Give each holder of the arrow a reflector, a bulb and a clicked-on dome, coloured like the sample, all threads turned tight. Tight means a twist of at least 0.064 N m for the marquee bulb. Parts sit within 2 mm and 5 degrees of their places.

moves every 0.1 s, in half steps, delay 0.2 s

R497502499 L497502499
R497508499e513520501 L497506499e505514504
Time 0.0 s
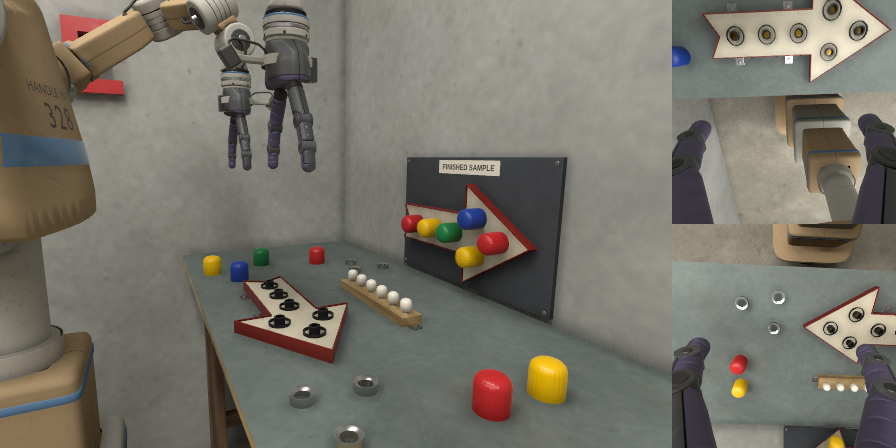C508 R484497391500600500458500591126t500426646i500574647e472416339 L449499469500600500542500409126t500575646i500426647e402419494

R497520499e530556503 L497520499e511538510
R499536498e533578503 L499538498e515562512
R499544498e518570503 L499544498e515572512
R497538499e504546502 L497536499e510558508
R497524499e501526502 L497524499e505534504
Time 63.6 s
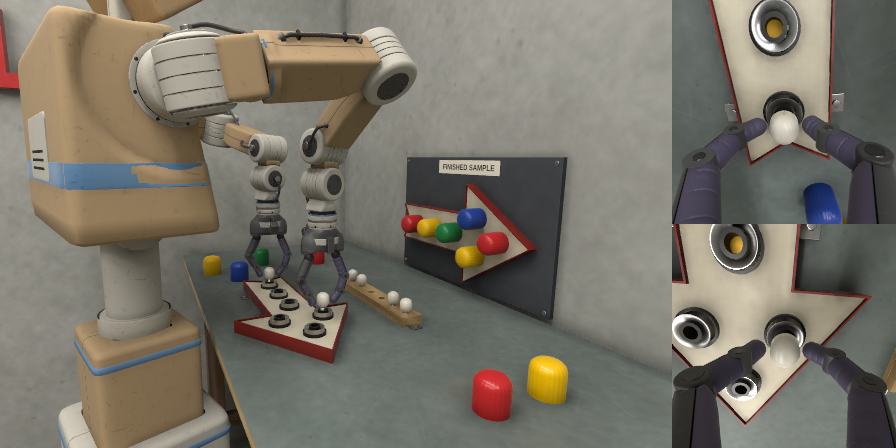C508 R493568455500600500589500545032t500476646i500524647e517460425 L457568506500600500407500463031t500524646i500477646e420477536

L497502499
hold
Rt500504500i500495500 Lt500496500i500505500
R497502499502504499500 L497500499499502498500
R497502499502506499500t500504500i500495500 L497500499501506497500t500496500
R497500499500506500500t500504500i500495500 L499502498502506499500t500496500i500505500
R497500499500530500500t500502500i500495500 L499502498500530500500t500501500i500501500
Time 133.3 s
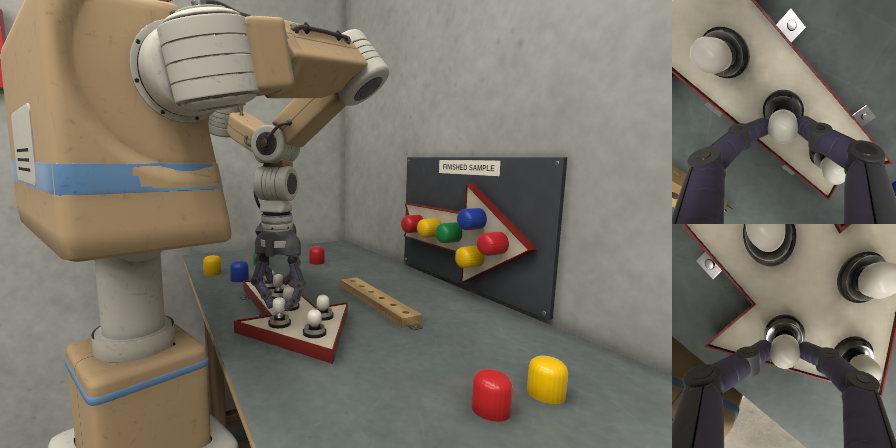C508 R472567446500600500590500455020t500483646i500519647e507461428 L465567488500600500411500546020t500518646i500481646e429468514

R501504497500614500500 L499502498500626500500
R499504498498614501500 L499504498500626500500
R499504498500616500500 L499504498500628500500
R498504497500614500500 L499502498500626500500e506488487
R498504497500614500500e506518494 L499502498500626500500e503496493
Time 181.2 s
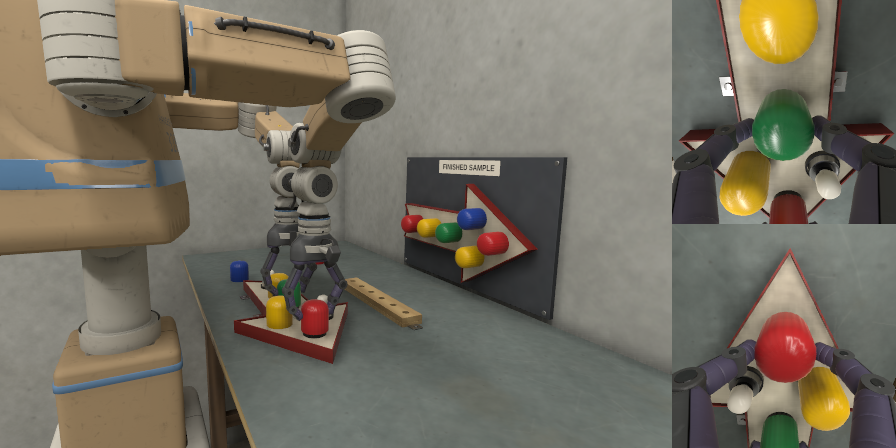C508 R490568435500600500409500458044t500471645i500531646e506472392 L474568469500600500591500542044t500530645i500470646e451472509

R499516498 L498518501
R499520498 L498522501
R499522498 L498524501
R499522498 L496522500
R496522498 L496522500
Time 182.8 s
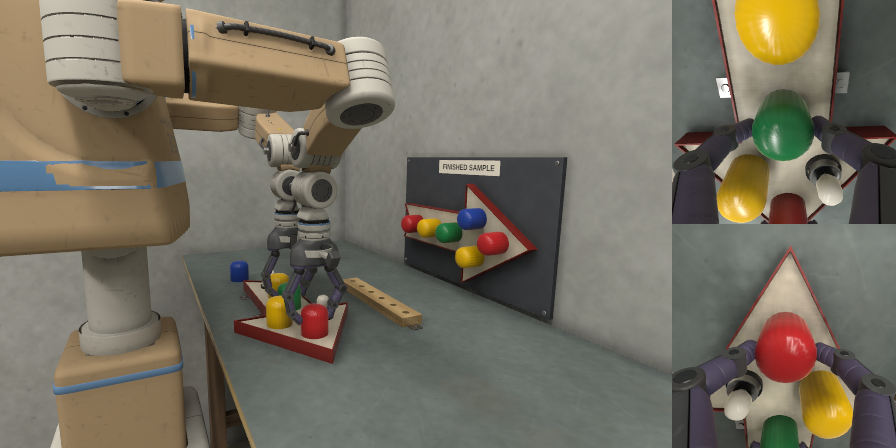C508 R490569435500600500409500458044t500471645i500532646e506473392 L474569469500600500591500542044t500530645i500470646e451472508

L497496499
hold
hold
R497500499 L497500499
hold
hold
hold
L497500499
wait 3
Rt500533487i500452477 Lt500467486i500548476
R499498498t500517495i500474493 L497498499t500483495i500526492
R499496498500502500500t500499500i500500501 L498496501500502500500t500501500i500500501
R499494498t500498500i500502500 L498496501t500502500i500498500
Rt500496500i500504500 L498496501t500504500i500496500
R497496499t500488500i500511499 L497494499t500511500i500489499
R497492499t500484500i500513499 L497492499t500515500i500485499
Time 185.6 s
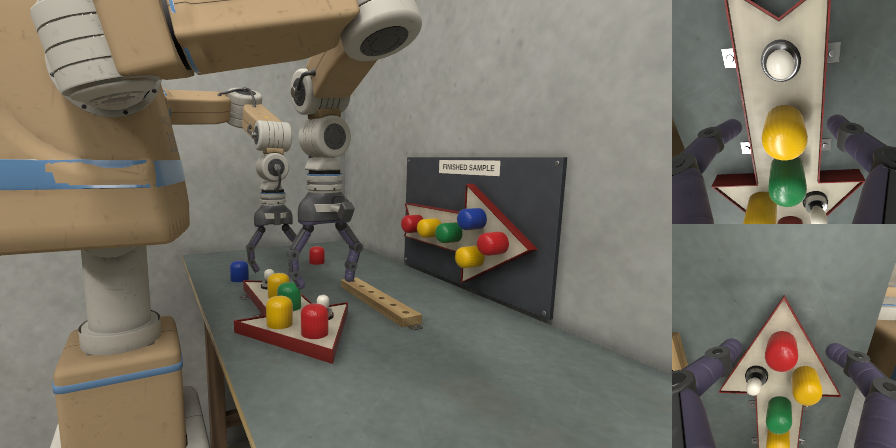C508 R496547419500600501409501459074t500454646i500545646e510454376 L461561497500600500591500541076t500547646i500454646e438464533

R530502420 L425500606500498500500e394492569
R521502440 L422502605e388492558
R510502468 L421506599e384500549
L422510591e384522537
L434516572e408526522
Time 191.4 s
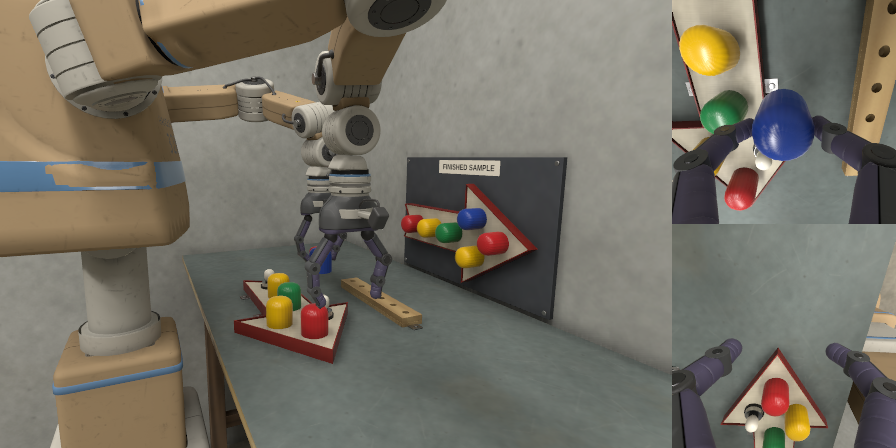C508 R505546397500600500409500458074t500454646i500545646e511454350 L491552482500600500591500542044t500530645i500470646e450462509

B493514455
B491518443
B489522434
B488523429
B488523428
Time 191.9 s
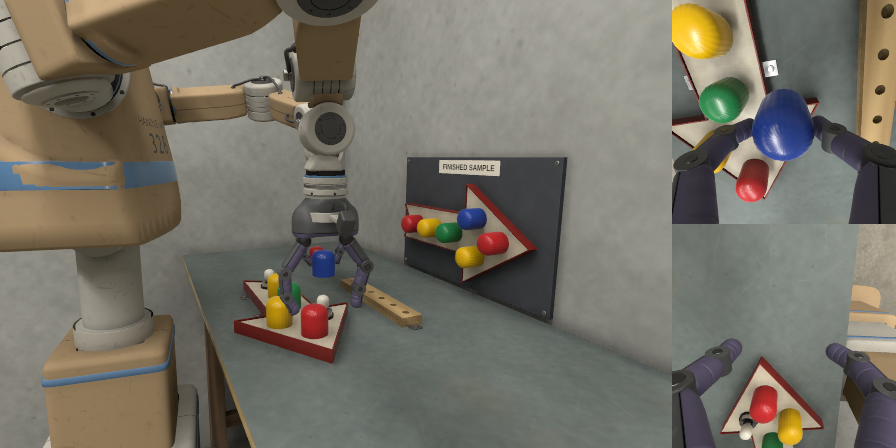C508 R492546387500600500403500474074t500454646i500545646e490454339 L493552472500600500597500526044t500530645i500470646e458462506

B489523430
B489521436
B490518445
B493514458
B496509474
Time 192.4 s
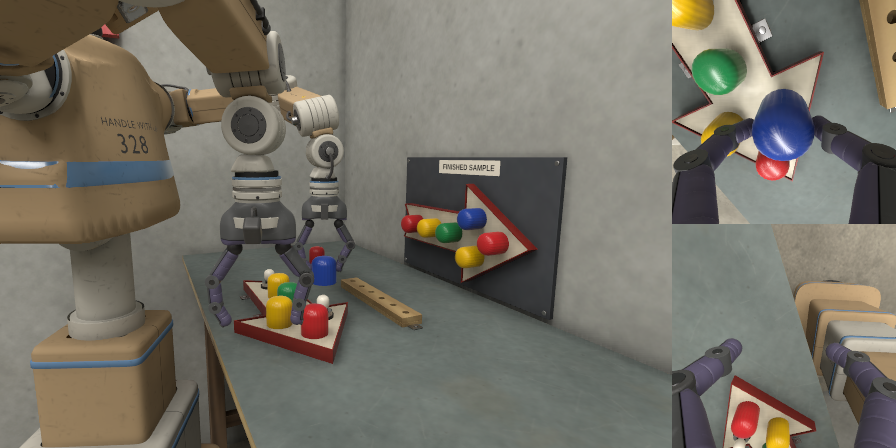C508 R474546376500600500400500496074t500454646i500545646e464454330 L494552459500600500600500504044t500530645i500470646e466462501

hold
hold
hold
hold
L497504502
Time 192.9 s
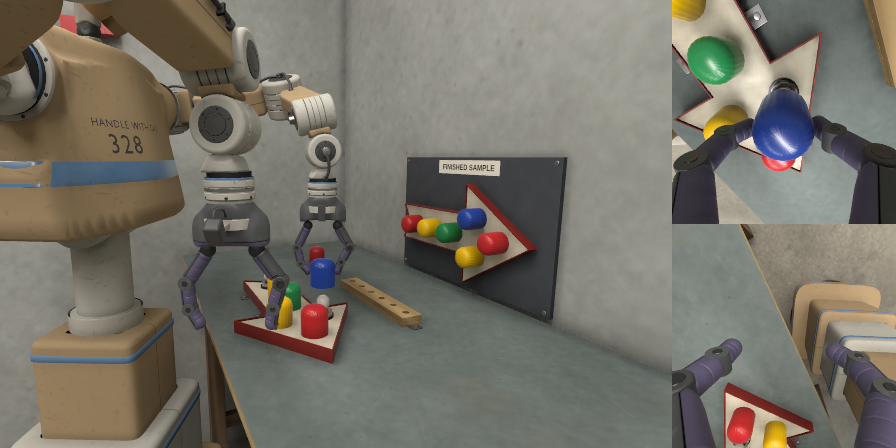C508 R468546374500600500400500503074t500454646i500545646e453454329 L493552455500600500600500497044t500530645i500470646e469462498

L498524504
L498546504
L498558504
L497558502
L498548501
L498536501
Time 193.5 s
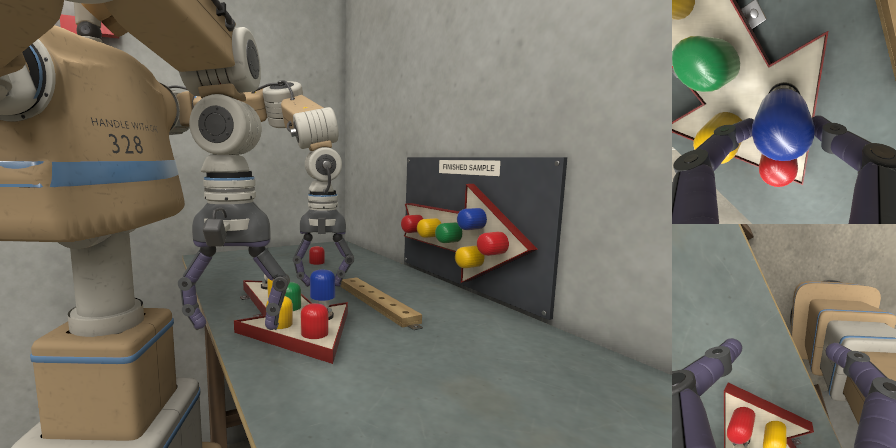C508 R468546374500600500400500503074t500454646i500545646e453454329 L493560456500600500600500497044t500530645i500470646e469467498

L498526501
L498520501
L498516501
L498516501
L497518502
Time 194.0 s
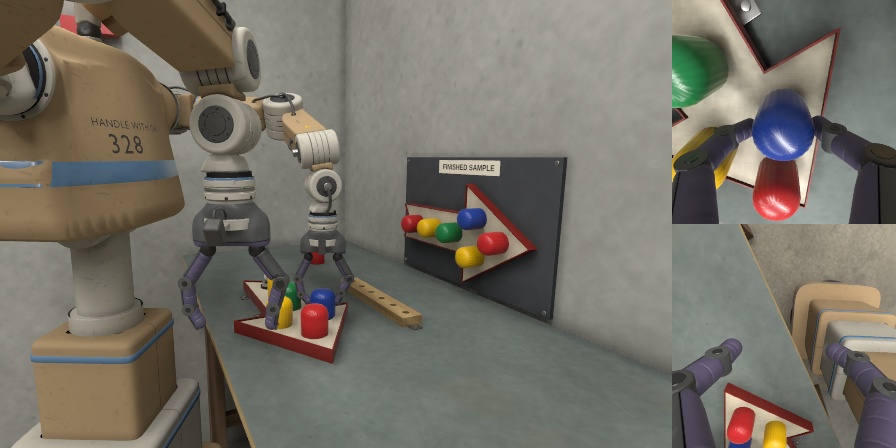C508 R468546374500600500400500503074t500454646i500545646e453454329 L493569456500600500600500497044t500530645i500470646e469473496

L497522502
L497524502
L497526502
hold
L495522503
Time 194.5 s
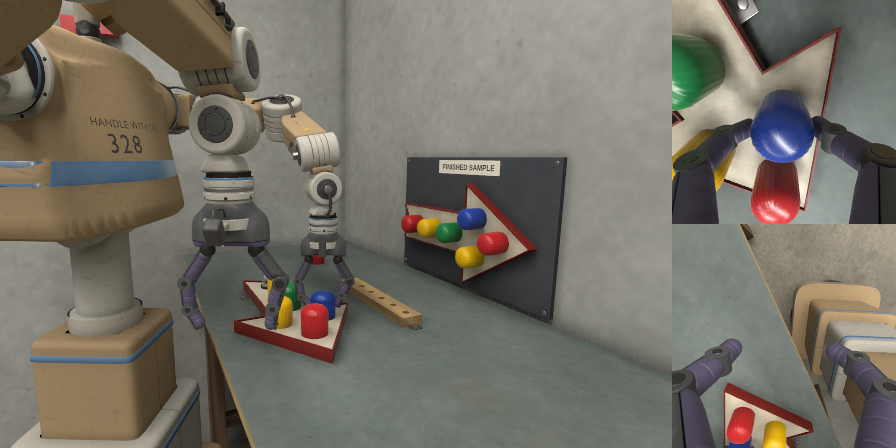C508 R468546374500600500400500503074t500454646i500545646e453454329 L493570456500600500600500497044t500529645i500469646e469474496

L495516503
L495510503
L495502503
L495496503
hold
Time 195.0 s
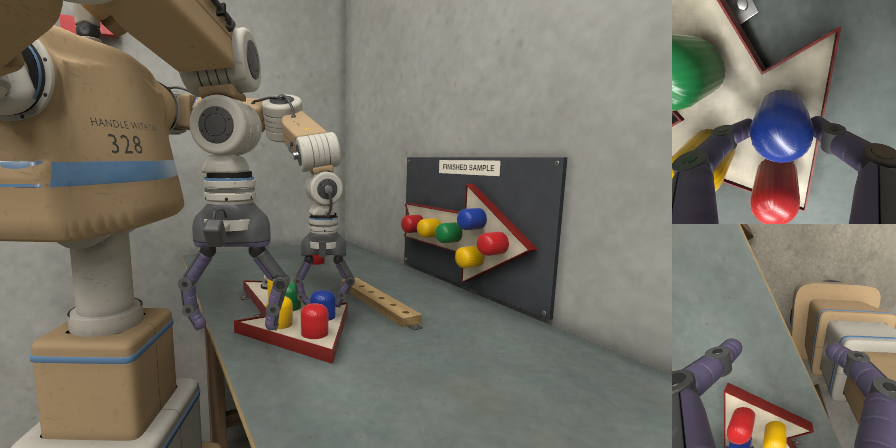C508 R468546374500600500400500503074t500454646i500545646e453455329 L494570456500600500600500497044t500529645i500469646e469474496

L497498502
hold
hold
L498500501
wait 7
Lt500475492i500538486
L497498502500502500500t500492498i500512498
L497496502t500501500i500499500
L497496502t500503500i500497500
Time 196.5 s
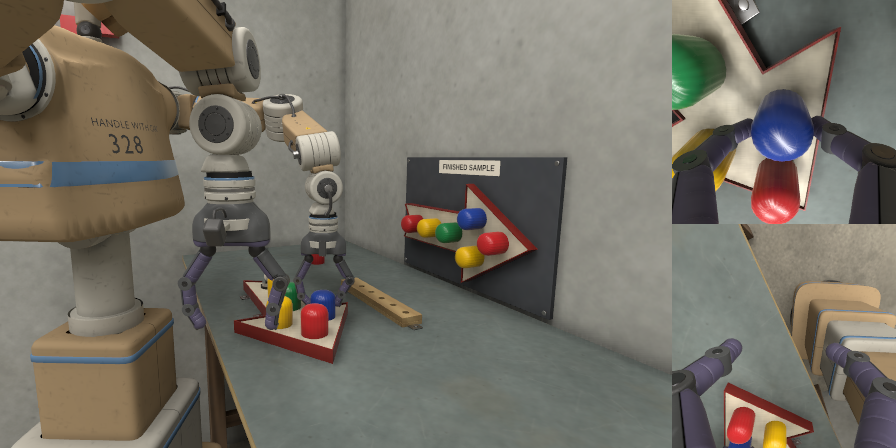C508 R468546374500600500400500503074t500454646i500545646e453454329 L493570456500600500600500497044t500529645i500469646e469474496

L497496502t500505500i500495500
L497492502t500515500i500486500
L498482501t500515500i500488500
L499468506t500510500i500491500
L496452531i500497500
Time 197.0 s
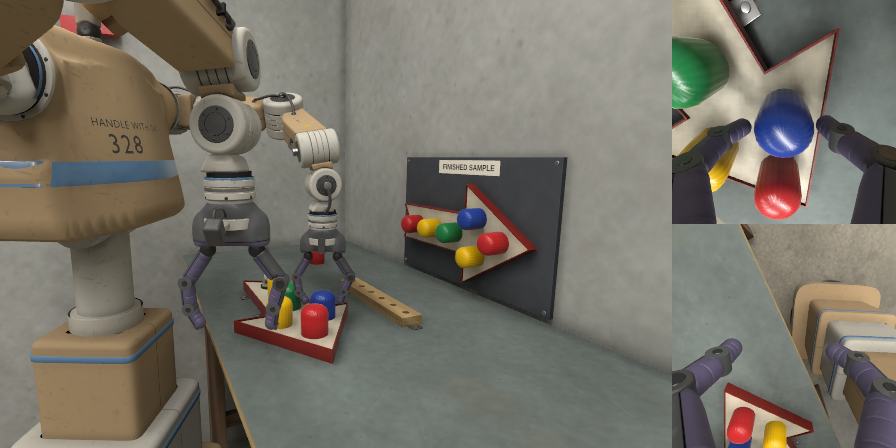C508 R468546374500600500400500503074t500454646i500545646e453454329 L493567456500600500600500496070t500544646i500457647e469472497

L493446564
L492458597t500499501
L492478619
L490492631
L488500632
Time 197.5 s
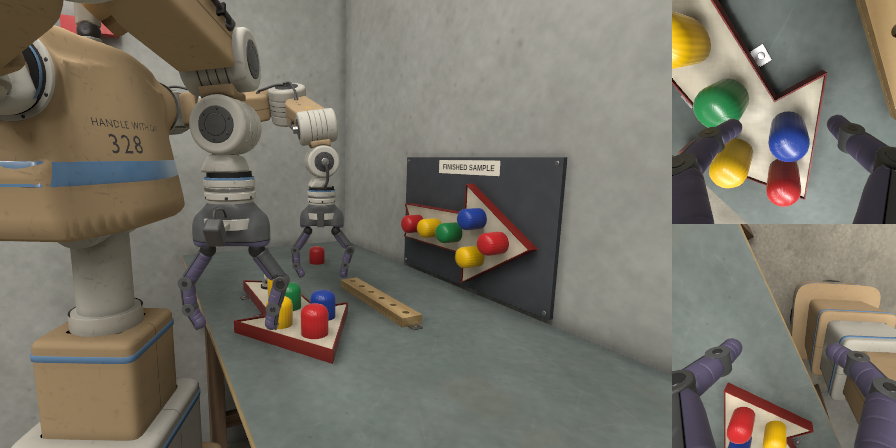C508 R468546374500600500400500503074t500454646i500545646e453454329 L492556474500600500600500496075t500546646i500454647e470464517

L487502631
L489502630e460490598
L489500630e452488594
L489500630e449492584
L489502630
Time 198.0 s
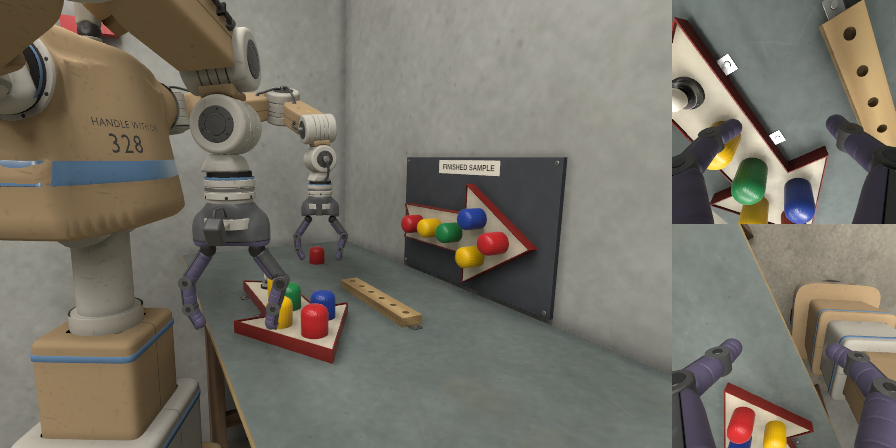C508 R468546374500600500400500503074t500454646i500545646e453454329 L490556508500600500600500496075t500546646i500454647e460462545

L489500630
L489502630
L490500627
L491500628502498499500
L488500628
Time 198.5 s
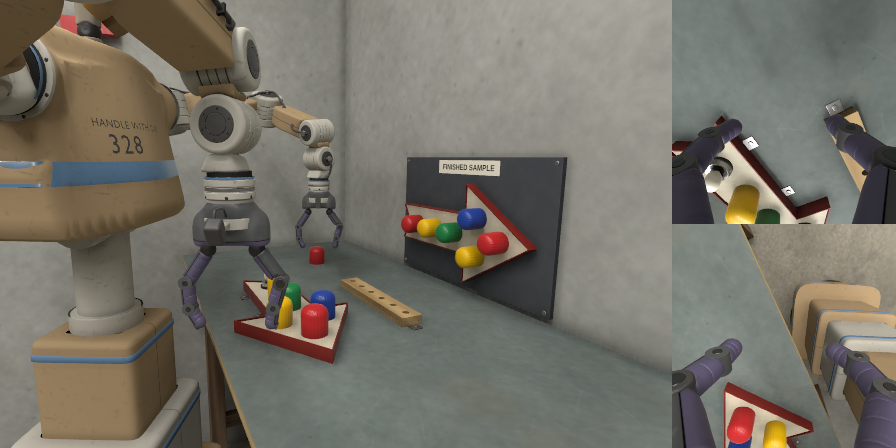C508 R468546374500600500400500503074t500454646i500545646e453454329 L487556542500600500600500496075t500546646i500454647e445462564

L490502627
L490504624
L491514621
L491524617
L492536585e512534493
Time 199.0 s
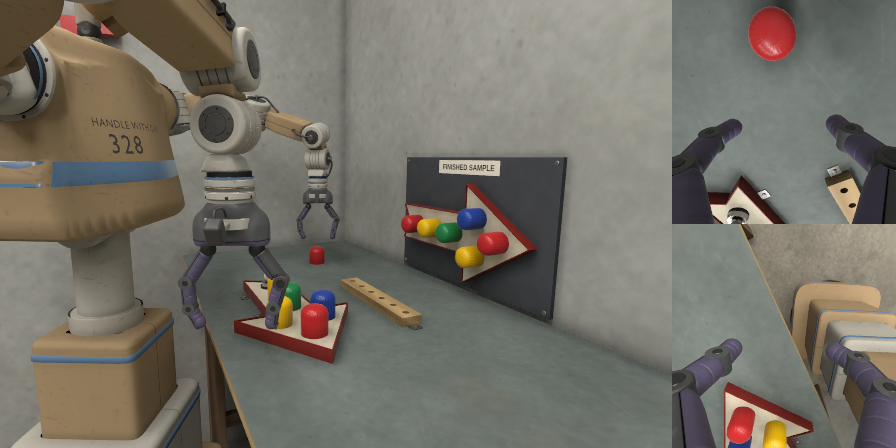C508 R468546374500600500400500503074t500454646i500545646e453454329 L485556572500600499600500497075t500546646i500454647e437464570

L496540547e516536492
L497530518e511524495
hold
L499502498
hold
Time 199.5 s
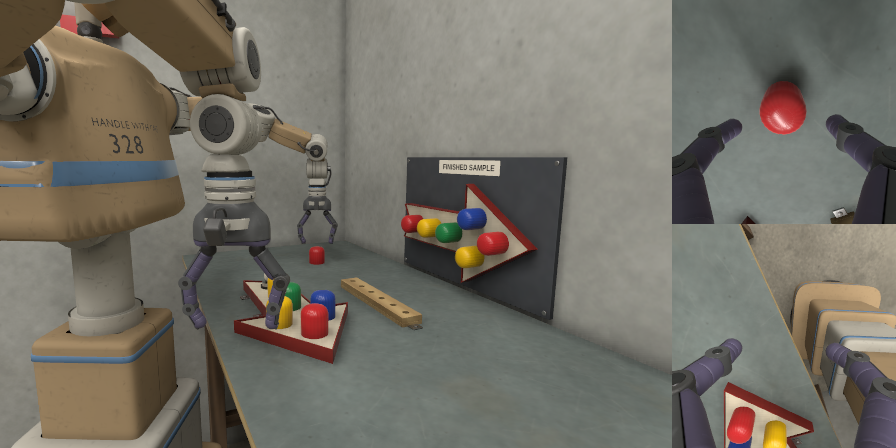C508 R468546374500600500400500503074t500454646i500545646e453454329 L484564588500600500600500497075t500546646i500454647e439471569

L499504498t500496500i500505500
L498520497
L496538498t500496500i500505500
L496542498t500496500i500505500
L496538498t500496500i500505500
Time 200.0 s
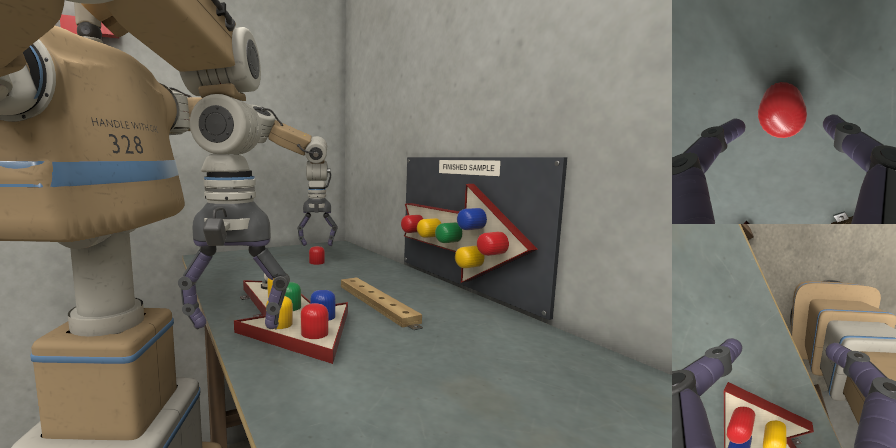C508 R468546374500600500400500503074t500454646i500545646e453454329 L484568588500600500600500497067t500542646i500458647e440473568

L498526497t500495500i500505500
L499516498t500495500i500505500
L497508499t500495500i500505500
Lt500495500i500505500
Lt500495500i500505500
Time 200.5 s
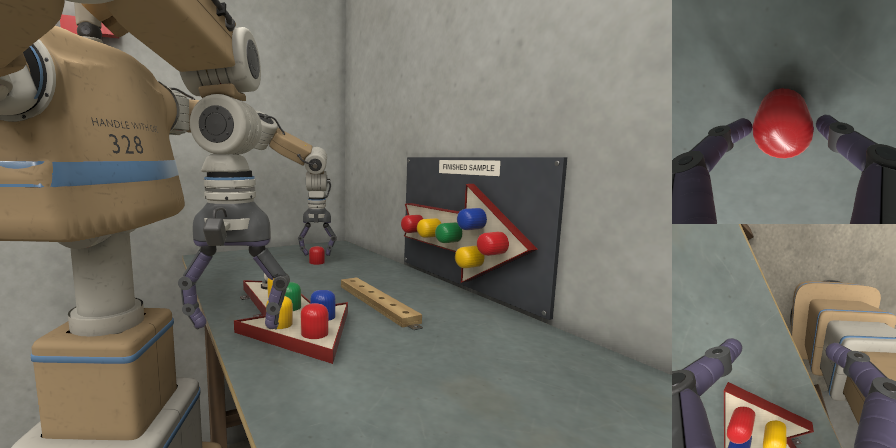C508 R468546374500600500400500503074t500454646i500545646e453454329 L484575588500600500600500497054t500535646i500465647e441477567

Lt500494500i500505500
Lt500494498i500509498
Lt500480494i500529491
Lt500469487i500545479
Lt500465485i500550474
Lt500464485i500550474
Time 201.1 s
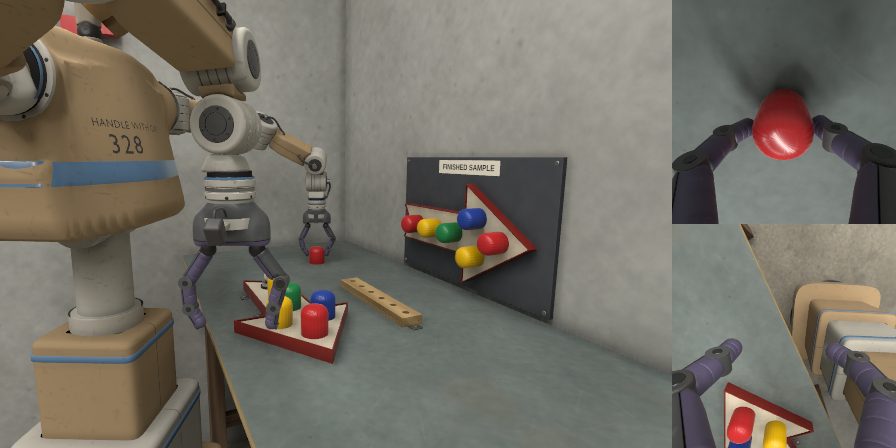C508 R468546374500600500400500503074t500454646i500545646e453454329 L484575588500600500600500497046t500531646i500468646e441477567

Lt500465485
L498500497
hold
hold
hold
L499486498
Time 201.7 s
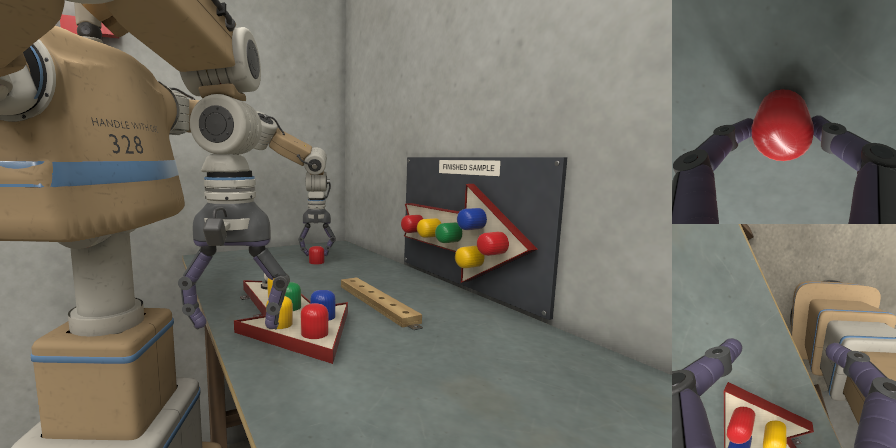C508 R468546374500600500400500503074t500454646i500545646e453454329 L484575588500600500600500497044t500529645i500469646e441477567

L498470497
L494440487
L490418473
L480418442
L470432410498500501500
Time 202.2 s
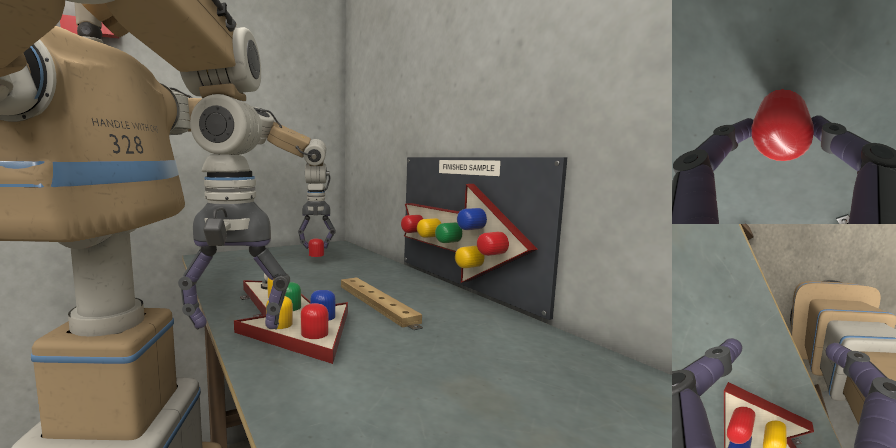C508 R468546374500600500400500503074t500454646i500545646e453454329 L483563586501600501600499497044t500529645i500469646e436470571

L463458391
L459480382
L457494376
L456500374e514494492
L458502373
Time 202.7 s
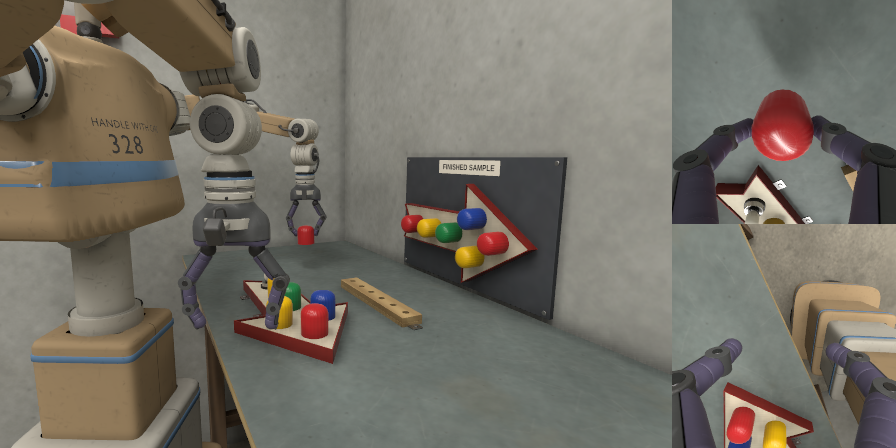C508 R468546374500600500400500503074t500454646i500545646e453454329 L474553559501600501600499497044t500529645i500469646e427466575

L458502373
L457502371e559486466
L457504376e572478450
L457506376e583480434
L459508386
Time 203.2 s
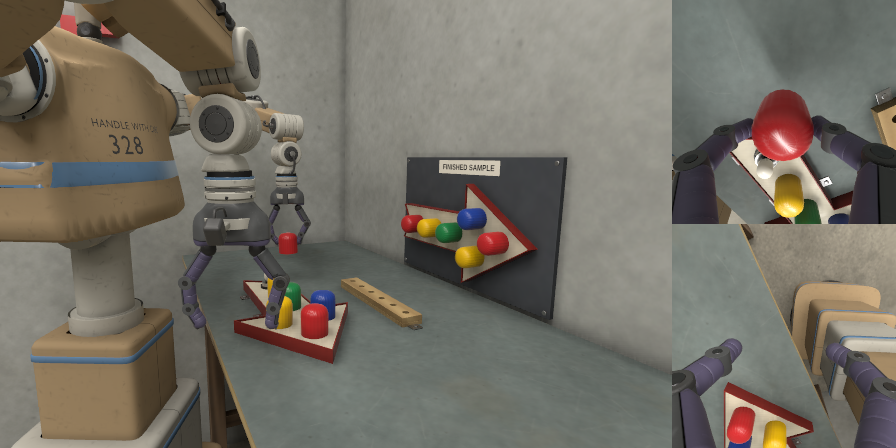C508 R468546374500600500400500503074t500454646i500545646e453454329 L464553526501600501600499497044t500529645i500469646e440463567

L465512406
L474516432
L486512462
hold
hold
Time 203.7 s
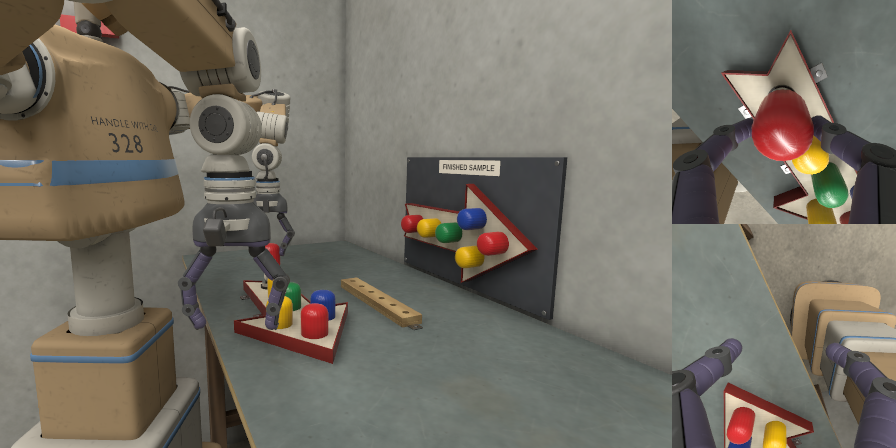C508 R468546374500600500400500503074t500454646i500545646e453454329 L457555506500600500600500497044t500529645i500469646e455462553

L498502501
hold
hold
L498502501
hold
L498502501
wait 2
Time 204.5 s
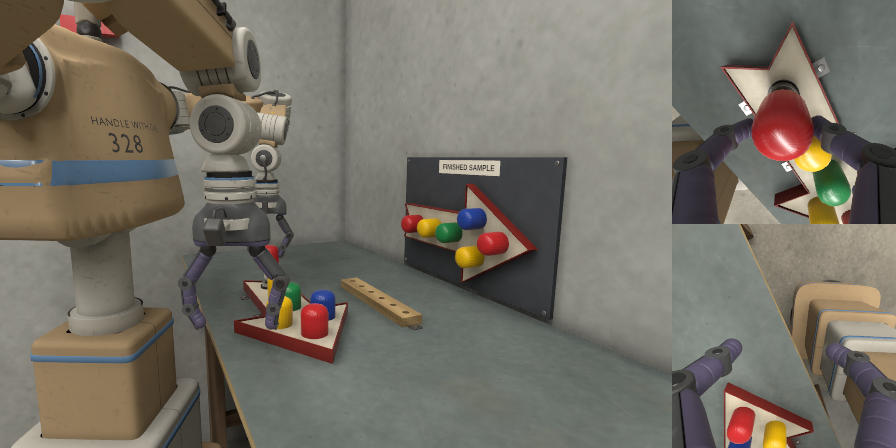C508 R468546374500600500400500503074t500454646i500545646e453454329 L457556505500600500600500497044t500529645i500469646e455463552

L498518501
L498536501
L498546501
L498544501
L498536501
L498528501
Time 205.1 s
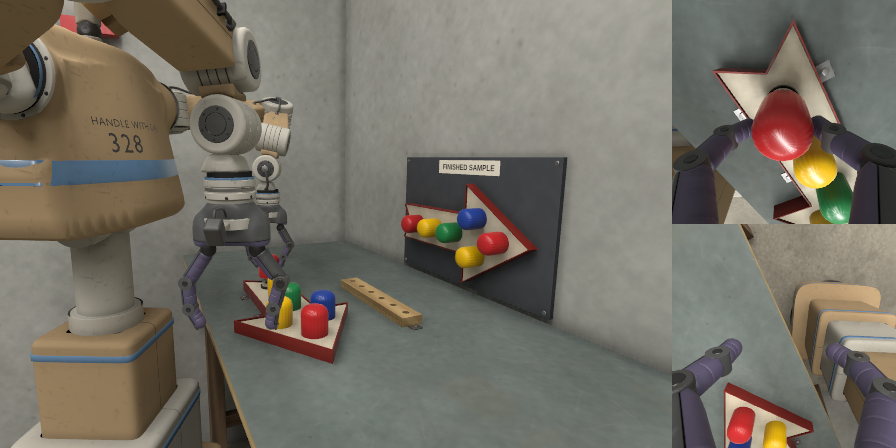C508 R468546374500600500400500503074t500454646i500545646e453454329 L458563505500600500600500497044t500529645i500469646e456468552

L498520501
L497518499
L498516501
L498516501
L498518501
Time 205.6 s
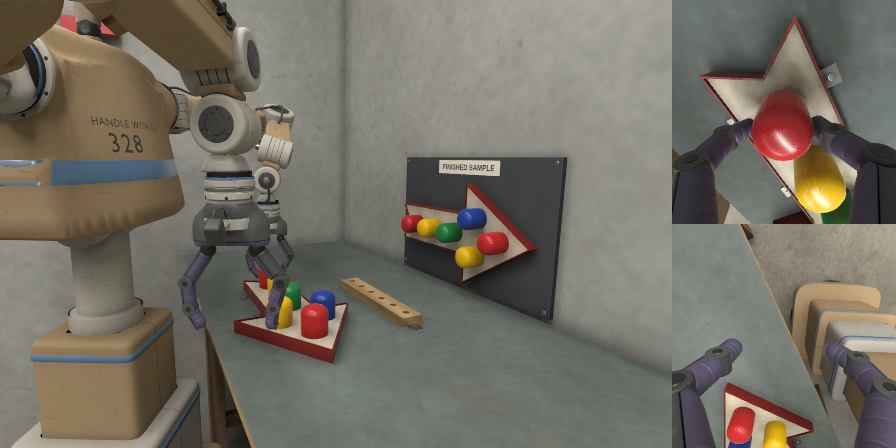C508 R468546374500600500400500503074t500454646i500545646e453454329 L457569506500600500600500497044t500529645i500469646e456473551

L498520501
L498522501
L497522499
hold
hold
L496516500
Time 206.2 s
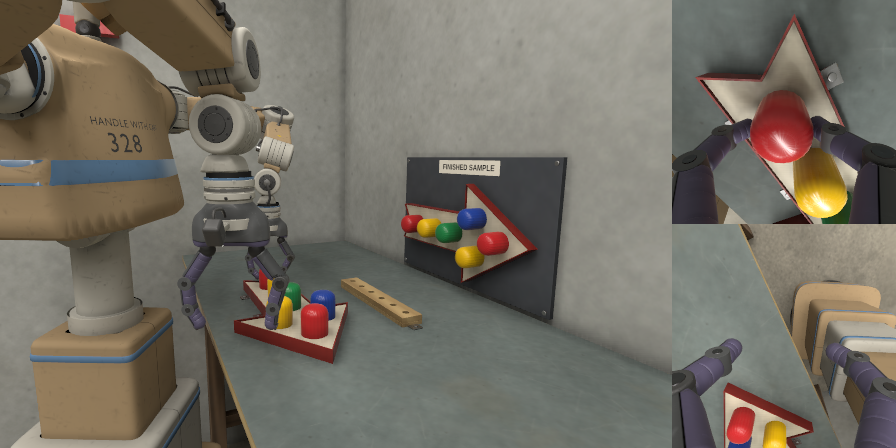C508 R468546374500600500400500503074t500454646i500545646e453454329 L458570506500600500600500497044t500528645i500468645e456474551

L496508500
L496500500
L497496499
L497496499
L497496499
hold
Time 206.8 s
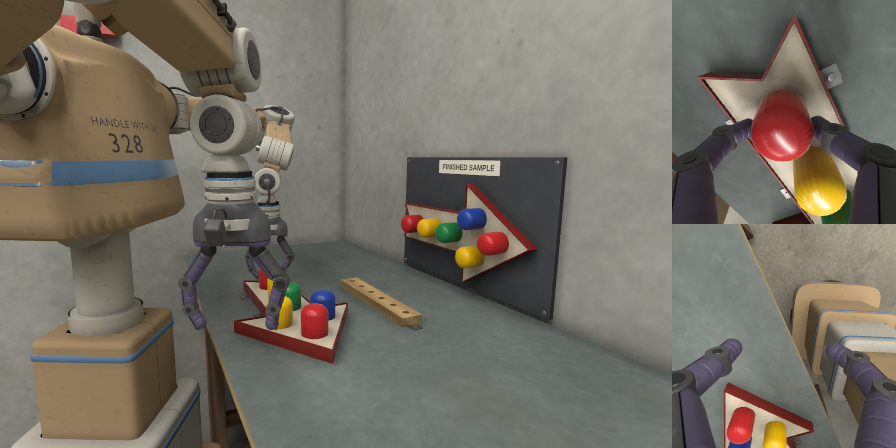C508 R468546374500600500400500503074t500454646i500545646e453454329 L458569506500600500600500497044t500529645i500469646e456474552

hold
L497500499
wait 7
L497498499t500475491i500538486
L497496499500502500500t500492498i500512498
Lt500501500i500499500
L497494499t500503500i500497500
L498494501t500505500i500495500
L498492501t500515500i500486500
L498482501i500489500
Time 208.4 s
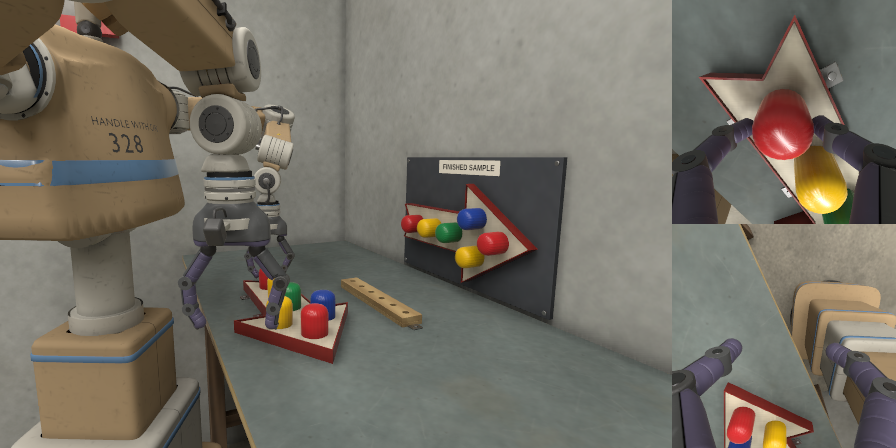C508 R468546374500600500400500503074t500454646i500545646e453454329 L457569506500600500600500497049t500532645i500466646e456473552

L499466498t500509500i500492500
L502440496
L508420495e498430497
L531418485e503418482
L552430474e509432469
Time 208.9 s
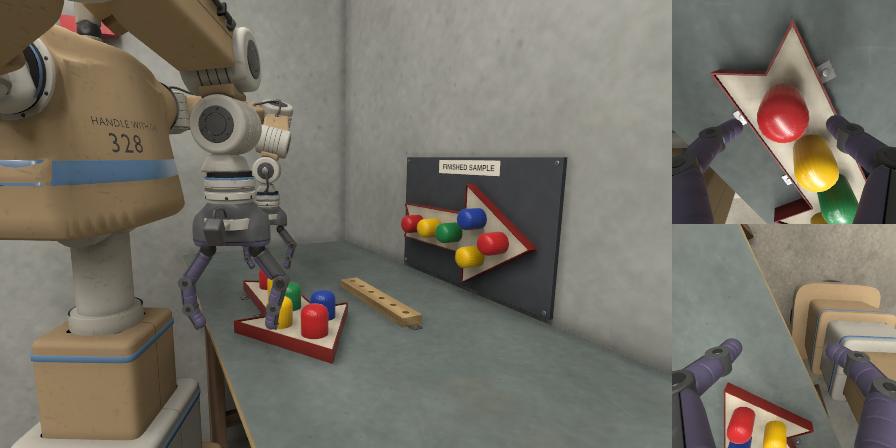C508 R468546374500600500400500503074t500454646i500545646e453454329 L458561505500600500600500497074t500546646i500455646e456468553

L560460472501498502500
L555484475
L531500485
L510502494
hold
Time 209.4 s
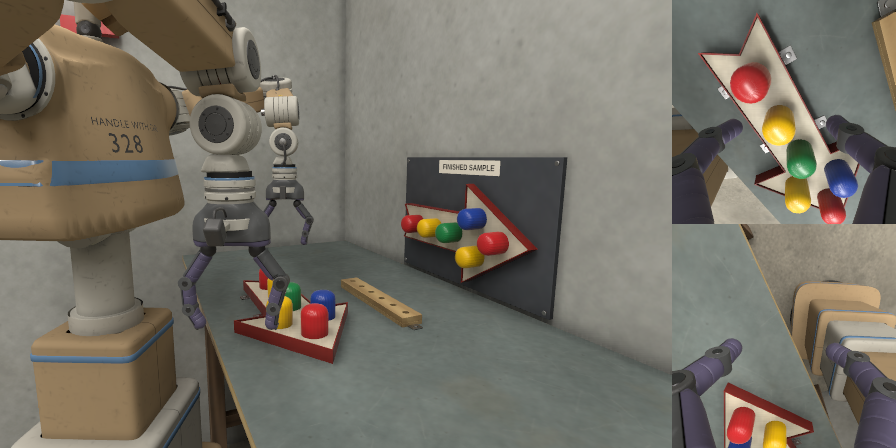C508 R468546374500600500400500503074t500454646i500545646e453454329 L470546500499600500600501497074t500546646i500455646e458454546

hold
hold
hold
hold
hold
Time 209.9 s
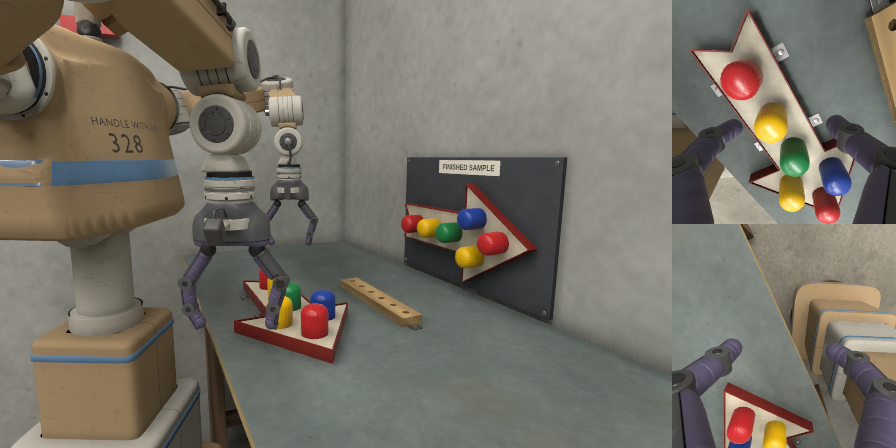C508 R468546374500600500400500503074t500454646i500545646e453454329 L472546499500600500600500497074t500546646i500455646e459454545

hold
hold
hold
hold
hold
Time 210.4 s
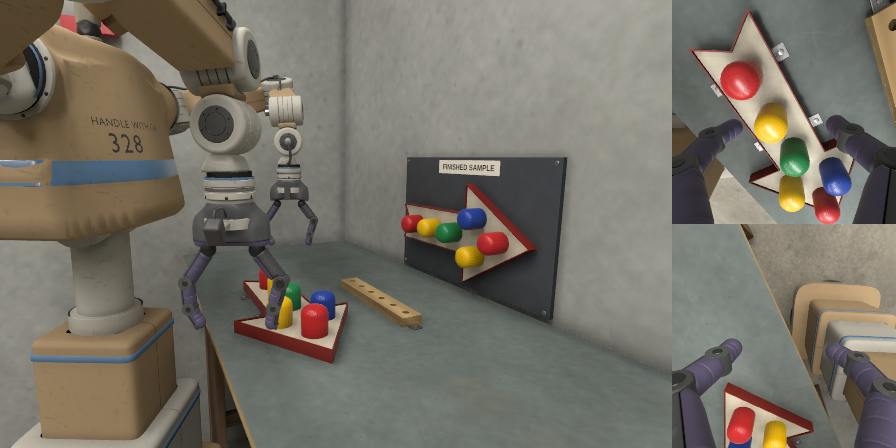C508 R468546374500600500400500503074t500454646i500545646e453454329 L472546499500600500600500497074t500546646i500455646e459454545

done
